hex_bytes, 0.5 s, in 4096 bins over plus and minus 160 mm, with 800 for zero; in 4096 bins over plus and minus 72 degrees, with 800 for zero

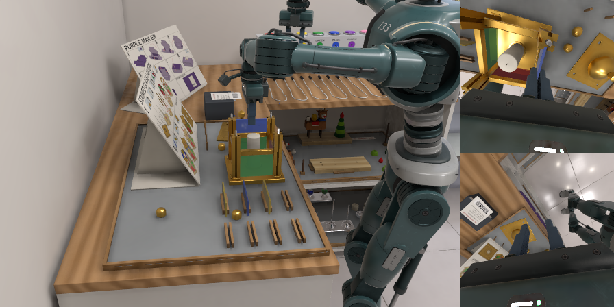R 222 380 1535, 0 100 0, 97 0 -26, 32. L 59 513 1198, 0 100 1, -9 -1 100, 3. Base. Camera 665, 0 46 89, 100 1 0

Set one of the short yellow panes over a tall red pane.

800800800800800800B628008027F7800800800D6A800800800
